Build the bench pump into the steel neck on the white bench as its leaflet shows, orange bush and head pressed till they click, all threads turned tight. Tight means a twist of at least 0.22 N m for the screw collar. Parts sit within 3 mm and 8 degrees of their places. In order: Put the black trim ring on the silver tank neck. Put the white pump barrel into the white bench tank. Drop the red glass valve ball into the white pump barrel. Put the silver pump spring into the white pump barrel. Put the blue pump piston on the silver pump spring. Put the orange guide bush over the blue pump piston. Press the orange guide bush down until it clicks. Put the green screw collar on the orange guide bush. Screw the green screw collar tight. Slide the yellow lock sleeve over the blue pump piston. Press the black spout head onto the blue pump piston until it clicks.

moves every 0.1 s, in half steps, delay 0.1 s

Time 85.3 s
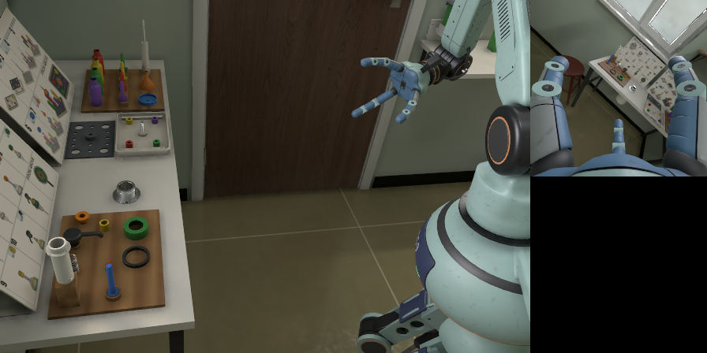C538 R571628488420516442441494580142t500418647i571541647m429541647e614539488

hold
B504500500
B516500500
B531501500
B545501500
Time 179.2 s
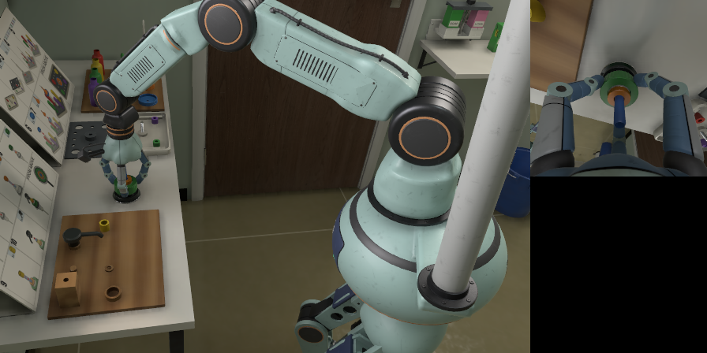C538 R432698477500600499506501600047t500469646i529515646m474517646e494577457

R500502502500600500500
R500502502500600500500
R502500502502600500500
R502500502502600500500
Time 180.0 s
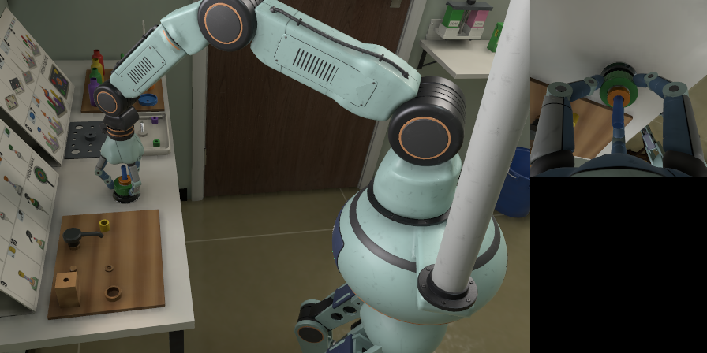C538 R432698477500600500600500502047t500468646i528515646m473516646e494577457

R502500502500532500500
R502500502500512500500
hold
hold
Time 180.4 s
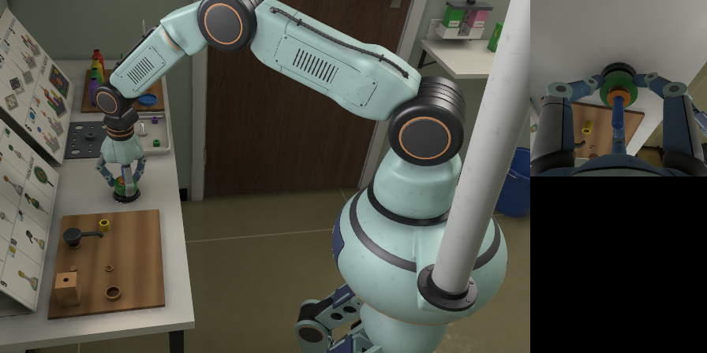C538 R432698477499600501600501491047t500468646i528515646m473516646e494577456

R500500500500500500500
hold
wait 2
R502500502500498498500t500514496i482490494m519489491
R502500502498496498500t500506499i492496498m508495497
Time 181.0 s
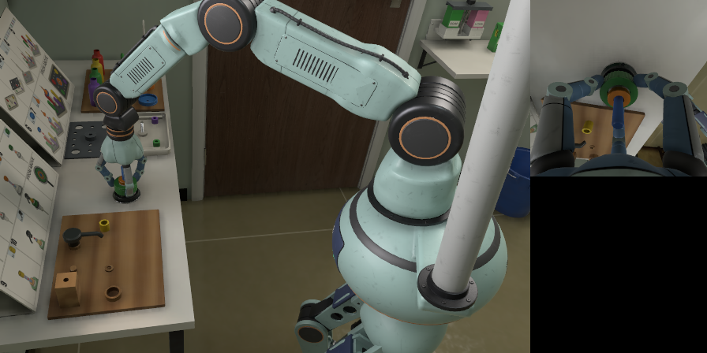C538 R432698477499600501600501491047t500468646i528515646m473516646e494577456

R502500502498494498500t500499500i501500500m500501500
R502500502500488500500t500498500i502501500m498502500
R502502500500466500500t500497500i503502500m498502500
R502500500500442498500i503501500
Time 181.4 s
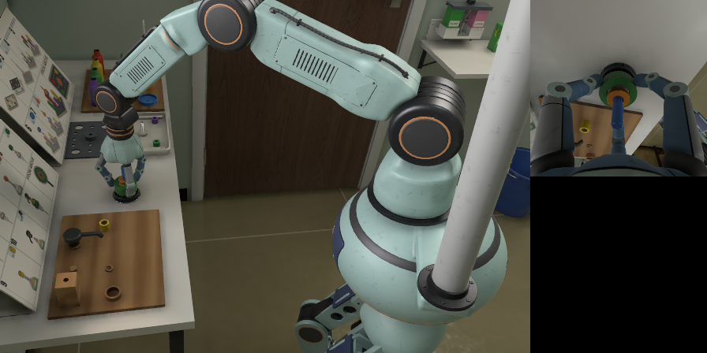C538 R432698478499600500600501500052t500465647i530516646m470517646e494577457

R500500500500420498500i501501500
R498500500500402500500t500500499
R500500500500394500500
R500500500500390500500t500499500i501500500m499501500
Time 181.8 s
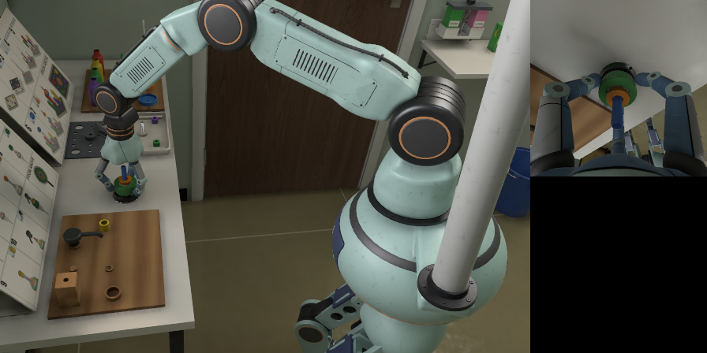C538 R432698478500600500580500560055t500464646i531517646m470518646e494577457

R500500500500392500500i501501500
R500500500500392498500m499501500
R500500500500392498500m499500500
R500500500500394500500
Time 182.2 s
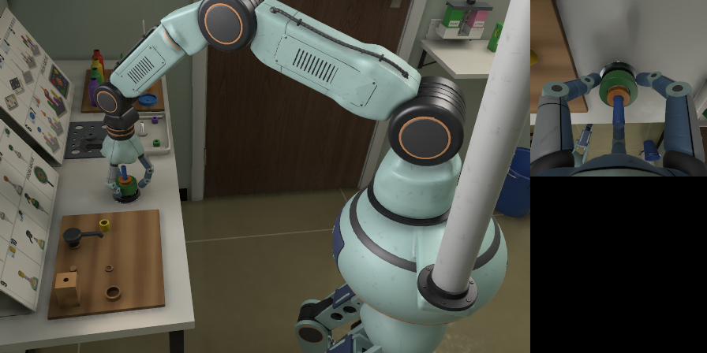C538 R432698478500600500512500599057t500463646i532518646m469519646e494578457

R500500500500392500500
R500500500500390500500
R500500500500394500500
R500500502500392498500
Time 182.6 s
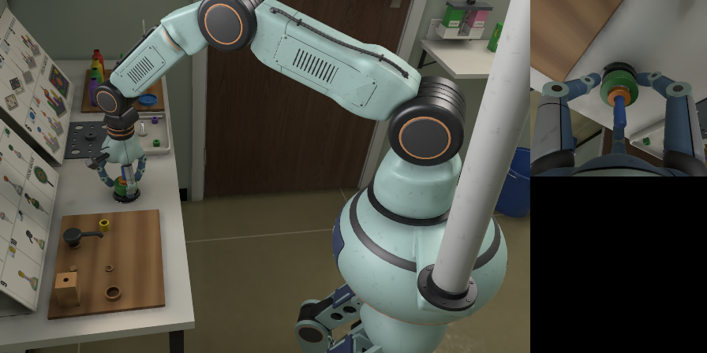C538 R432698478500600500429500570058t500463646i532518646m468518646e494577457

R500500500500392498500
R500500500500392500500
R500500500500390500500
R500500500502392500500
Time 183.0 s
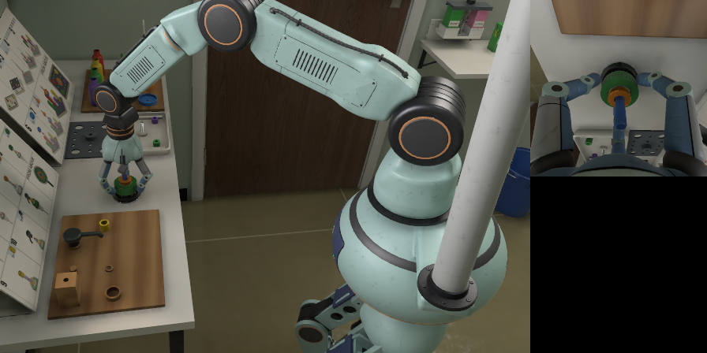C538 R432698478500600499400500508058t500463646i532518646m468518646e494577457

R500500500502390500500
R500500500500390498500
R500500500500392498500
R500500500500394500500
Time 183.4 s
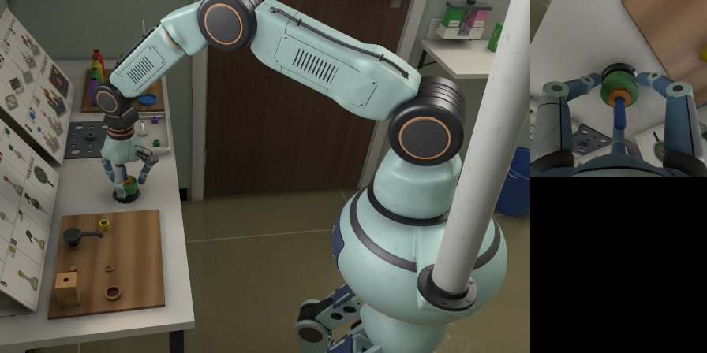C538 R432698478500600500427500432058t500463646i532518646m468518646e494578457

R500500500500394500500
R500500500500392498500
R500500500502392498500
R500500500502390500500
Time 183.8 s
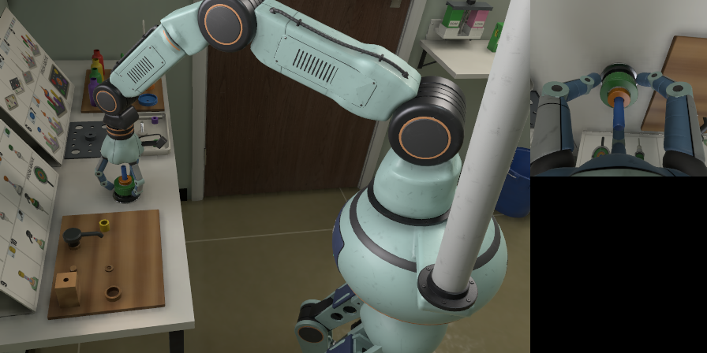C538 R432698478501600500508500400058t500463646i532518646m468518646e494578457

R500500500500392500500
R500500500500398500500
R500500500500416500500
R500500500500438500500
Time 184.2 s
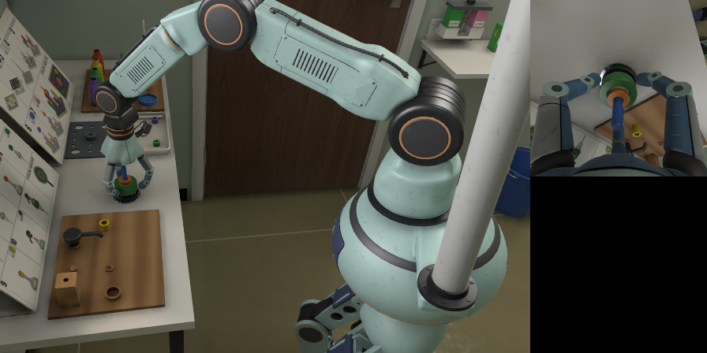C538 R432698478500600500568500427058t500463646i532518646m468518646e494577457

R500500500500466500500
hold
hold
R500500500500500500500t500505500i496498500m504498500
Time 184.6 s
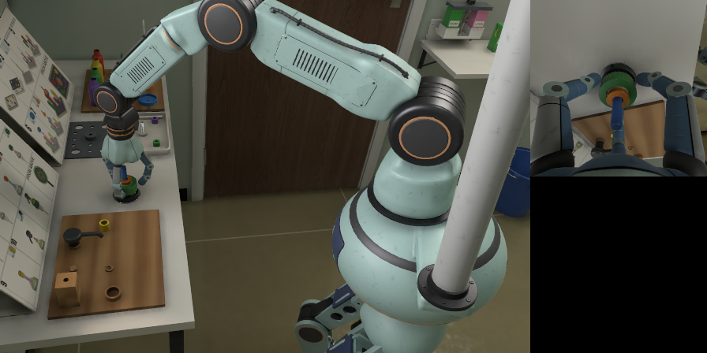C538 R432698478500600500582500443057t500463646i532518646m468518646e494577457

Ri492495500m508495500
Rt500505500i496498500m503498500
Rt500499500i496498500m499501500
Rt500504499i496498499m505497499
Rt500511497i488493496m515491495
Rt500518494i480489492m523487491
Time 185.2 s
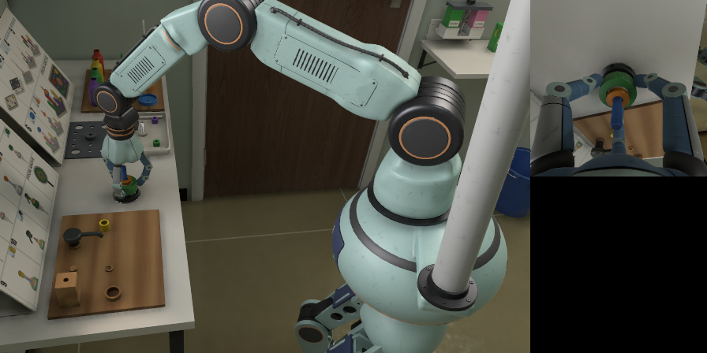C538 R432698478500600500582500443048t500467646i527515646m472517646e494577457

Rt500518494i479488491m523486490
R500500500500504500500
R500500500500528500500
R500500500500556500500
R500500500500582500500i480489491
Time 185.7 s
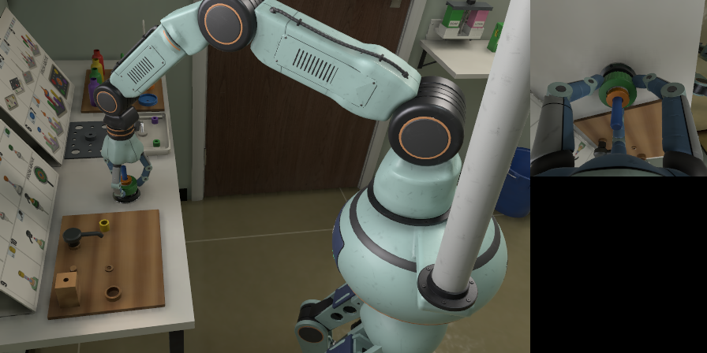C538 R432698478500600500573500432047t500468646i526515646m472517646e494577457

R500500500500600500500
R500500500500608500500
R500500500500610500500
R500500502500610502500
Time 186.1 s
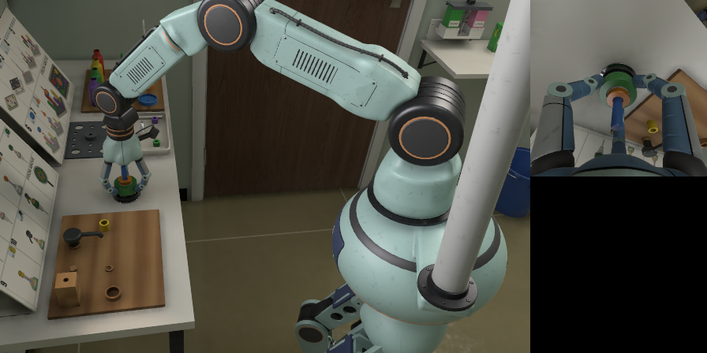C538 R432698477500600500509500400047t500468646i526515646m472517646e494578457

R500500502500610502500
R500500502500610500500m521485490
R500500502500610500500
R500500502500608502500
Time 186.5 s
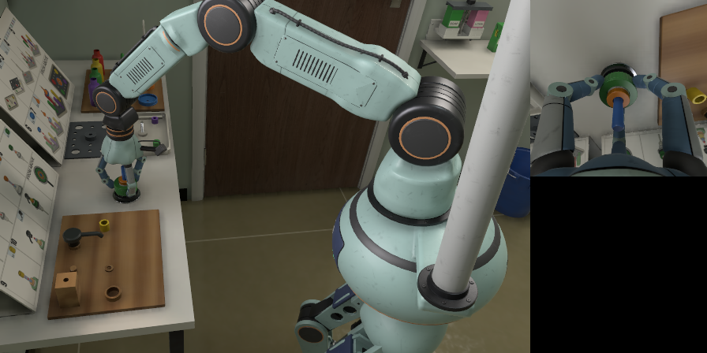C538 R432699477501600500433501425047t500469646i527515646m472517646e494578457

R502500502500610502500
R502500502500610502500
R502500502500610500500i479489490m520484490
R502500504500610500500
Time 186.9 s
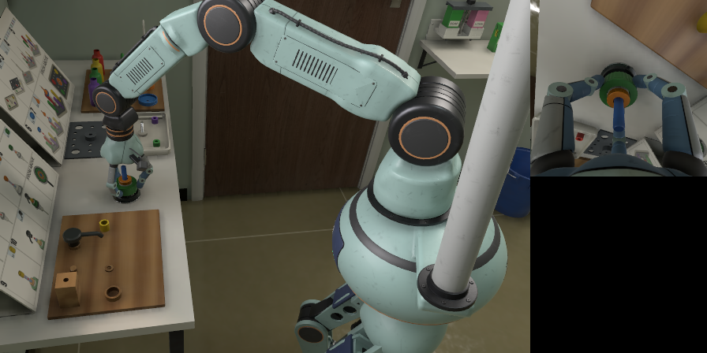C538 R432699477500600500400500498047t500469646i527515646m472517646e494578457

R502500504500610502500
R502500502500608502500
R502500502500608500500
R504500502500610500500
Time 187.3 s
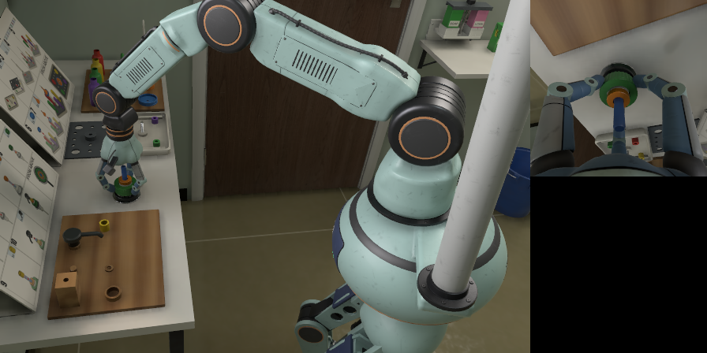C538 R432699477500600500430500571047t500469646i527515646m473517646e493578457

R504500502500610502500
R504500502500610502500
R504500502500610500500
R504500502500612500500i478490490m519483490
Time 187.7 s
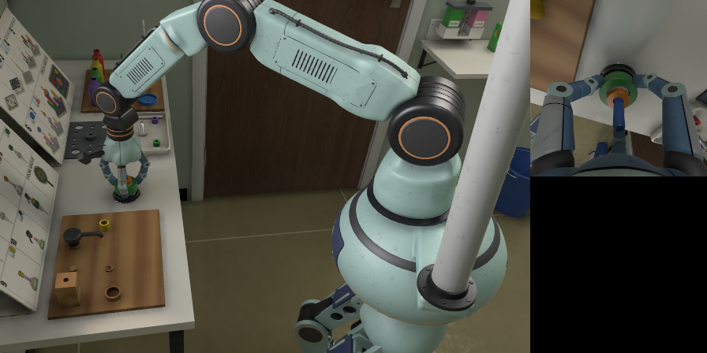C538 R432699477499600500504500600047t500468646i527515646m473517646e494578457

R504500500500610500500
R504500500500610500500
R504500500500610500500
R504500498500608500500
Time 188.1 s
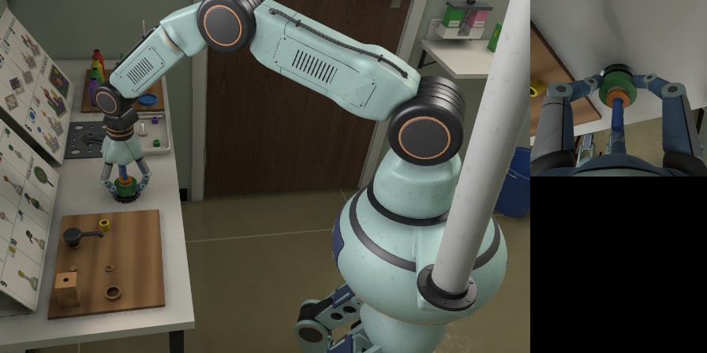C538 R432699478500600500576501565047t500468646i526515646m472516646e494578457

R502500498500606500500
R502500498500586500500
R502500498500562500500
R502500498500534500500
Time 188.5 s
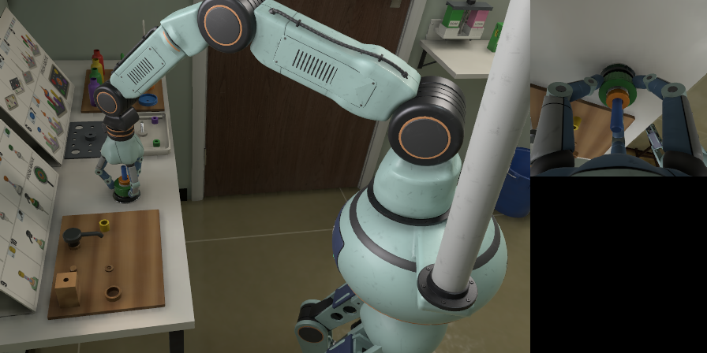C538 R432699478499600500600501502047t500468646i526515646m472516646e494578457

hold
Ri480490491m521485490
hold
Rt500513496i485492494m516489494
R500500498500498498500t500505499i495497499m506496499
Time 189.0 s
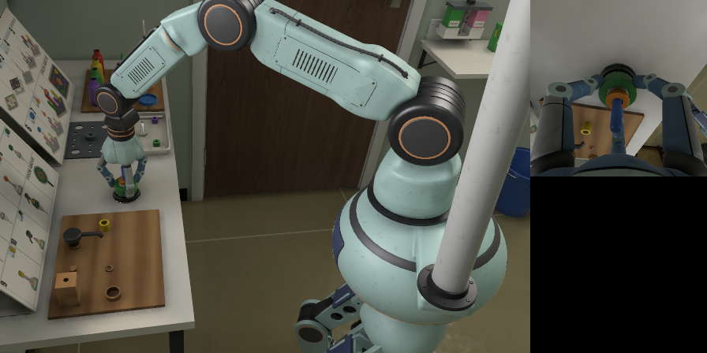C538 R432699478499600500600501491047t500468646i526515646m472516646e494578457

R500500498500496498500t500499500i501501500m499500500
R500500498500494500500t500497500i502502500m497501500
R500500500500488500500t500496500i503502500m497502500
R500500500502466500500
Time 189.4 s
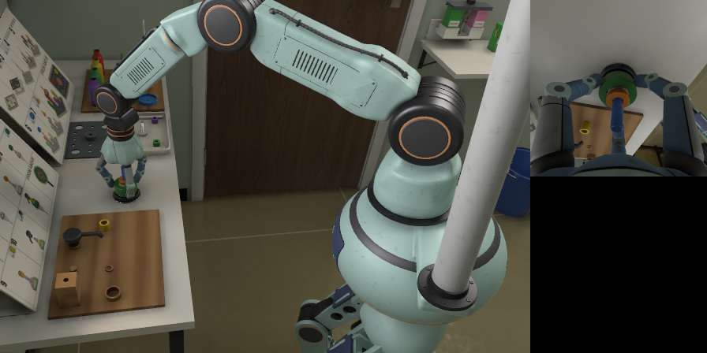C538 R432699478500600500600500496054t500464647i529517646m469517647e494578457

R500500500502442500500t500499500i502501500m499501500
R500500500500418500500i502501500
R500500500500402498500i502501500
R500500500500392498500m499501500
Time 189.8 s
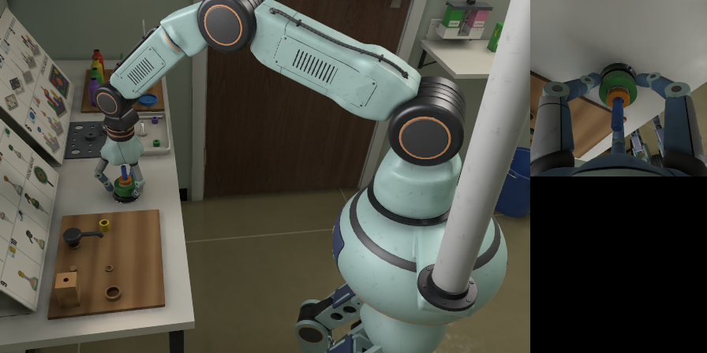C538 R432699478500600500586500550057t500463647i531518646m468518647e494578457

R500500500500390500500
R500500500500392500500i501500500
R500500500500390498500
R500500500500394498500
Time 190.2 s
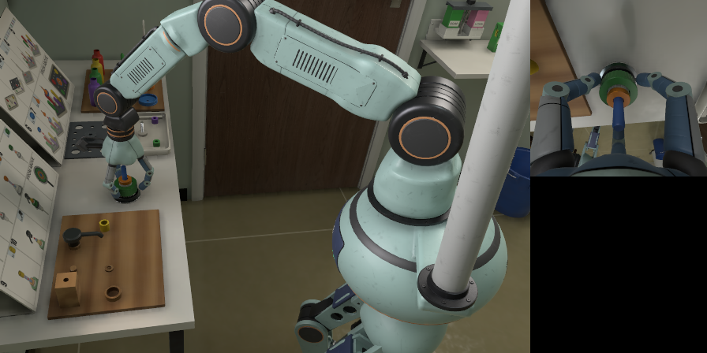C538 R432699477500600500523500597058t500463647i532519646m467519647e494578457

R500500500500390500500
R500500502500390500500
R500500502500392500500
R500500500500392498500
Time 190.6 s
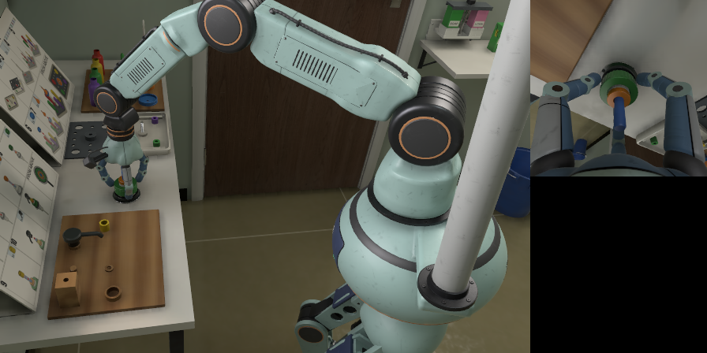C538 R432699478500600500444500583058t500463647i532518646m467519647e494578457

R500500500500394498500
R500500500500390500500
R500500500500392500500
R500500500500392500500
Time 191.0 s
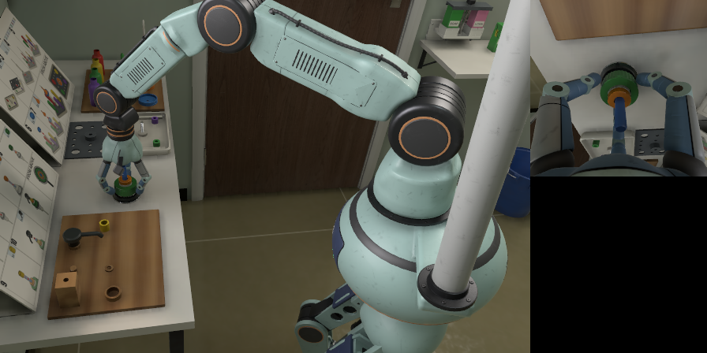C538 R432699478500600500402500518058t500463647i532518646m467519647e494578457

R500502500500390498500
R500500500502390498500
R500500500500392500500
R500500500500392500500
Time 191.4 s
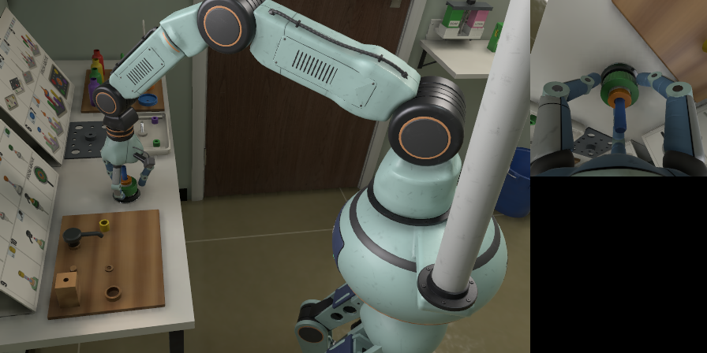C538 R432699478500600500420500440058t500463647i532518646m467519647e494578457

R500500500500392500500
R500500498500390498500
R500500500502394498500
R500500500502392500500
